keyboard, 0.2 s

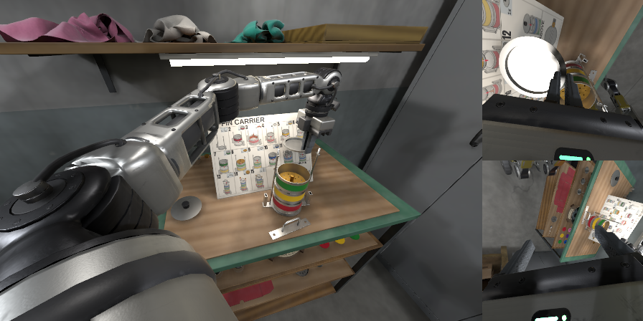R 309 86 -162, -26 85 46, -66 -50 55, 110. L 223 285 469, 1 100 0, 30 0 -95, 9. Base. Head 49 35. Camera 1354, 0 58 81, 100 0 0

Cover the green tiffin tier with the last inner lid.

L> a29 r3 s15 x9
